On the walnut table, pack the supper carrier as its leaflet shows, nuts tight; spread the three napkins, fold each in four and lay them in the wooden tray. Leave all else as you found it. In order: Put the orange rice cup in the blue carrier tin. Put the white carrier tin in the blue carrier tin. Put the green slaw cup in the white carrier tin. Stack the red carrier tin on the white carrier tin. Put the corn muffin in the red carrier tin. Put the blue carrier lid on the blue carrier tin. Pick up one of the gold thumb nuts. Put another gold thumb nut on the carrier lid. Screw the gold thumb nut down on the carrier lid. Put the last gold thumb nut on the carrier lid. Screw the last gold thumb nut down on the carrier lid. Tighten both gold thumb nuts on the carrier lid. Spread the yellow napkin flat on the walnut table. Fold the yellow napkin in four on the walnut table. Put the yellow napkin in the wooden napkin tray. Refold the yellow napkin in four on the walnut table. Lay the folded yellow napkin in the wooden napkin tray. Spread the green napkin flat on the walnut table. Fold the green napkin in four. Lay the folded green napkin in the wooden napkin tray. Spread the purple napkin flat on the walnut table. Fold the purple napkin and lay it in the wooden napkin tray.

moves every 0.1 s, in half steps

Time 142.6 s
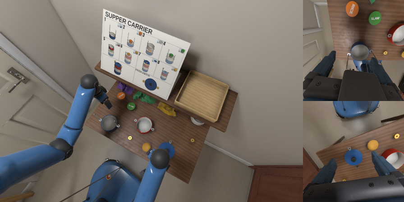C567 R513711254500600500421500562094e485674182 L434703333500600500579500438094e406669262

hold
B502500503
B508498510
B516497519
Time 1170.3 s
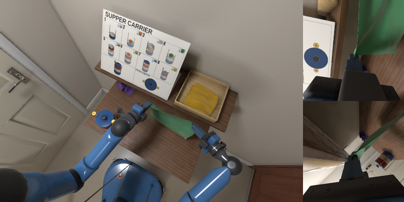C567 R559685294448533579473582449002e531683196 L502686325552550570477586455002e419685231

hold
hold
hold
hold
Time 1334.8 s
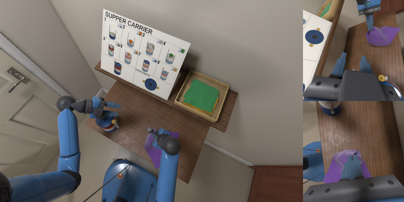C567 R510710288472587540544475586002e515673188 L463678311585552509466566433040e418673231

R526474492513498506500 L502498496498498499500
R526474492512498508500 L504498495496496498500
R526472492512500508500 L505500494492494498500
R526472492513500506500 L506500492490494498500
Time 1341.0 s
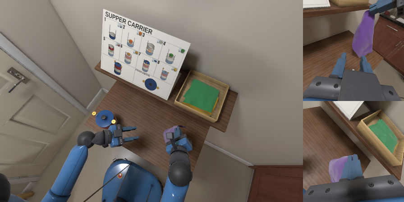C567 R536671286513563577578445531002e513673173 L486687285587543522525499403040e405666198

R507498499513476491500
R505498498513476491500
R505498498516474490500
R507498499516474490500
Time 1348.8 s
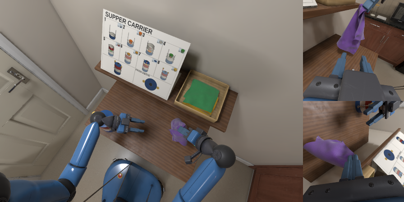C567 R539673287456572554429436529002e526671198 L495694294593536493493499400040e416673222

R498502504498488477500 L507504508501508498500
R500502504498488481500 L506504507500508500500
R498502504497490483500 L506504507500506500500
R499500502498492486500 L505504504499506497500
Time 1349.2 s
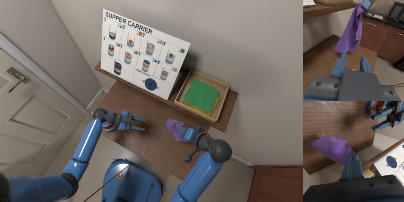C567 R539673288463579549418448523002e526670202 L496695296593535488488500401040e417673227

R499500502499492488500 L505504504499506497500
R499500502501494489500 L502502505
R499500502500496491500 L501502503500502500500
R500500500 L502500501
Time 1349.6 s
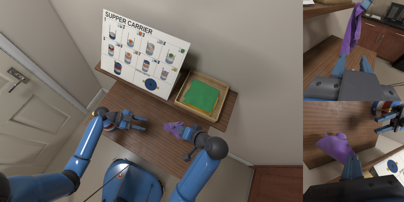C567 R538674289468582547413455520002e526670203 L497696297593534485484499401040e418673230

R500500500499498497500
hold
L500500500
hold
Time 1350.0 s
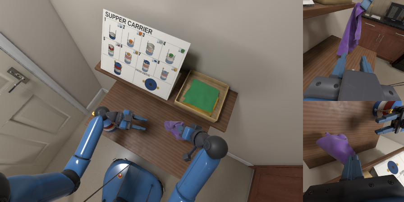C567 R538674289468583546412456519002e526670203 L497696297593534485484499401040e418673230

L500500500500502500500
hold
hold
hold
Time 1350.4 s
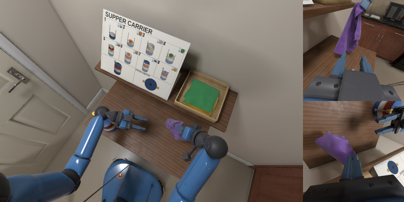C567 R538674289468583546412456519002e526670203 L497696297593534484483499401040e418673231

hold
hold
hold
hold
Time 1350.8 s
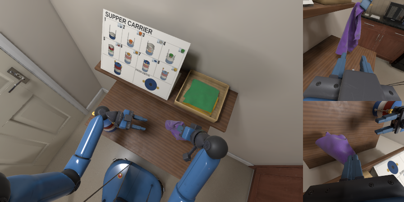C567 R538674289468583546412456519002e526670203 L497696297593534484483499401040e418673231

hold
hold
hold
hold
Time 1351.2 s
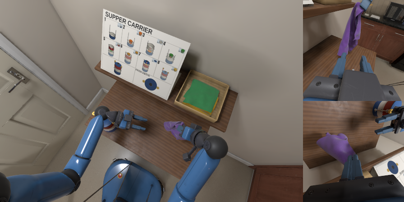C567 R538674289468583546412456519002e526670203 L497696297593534484483499401040e418673231

hold
hold
hold
hold
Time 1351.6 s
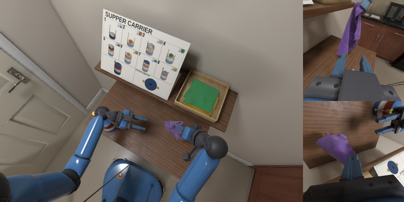C567 R538674289468583546412456519002e526670203 L497696297593534484483499401040e418673231

hold
hold
hold
hold
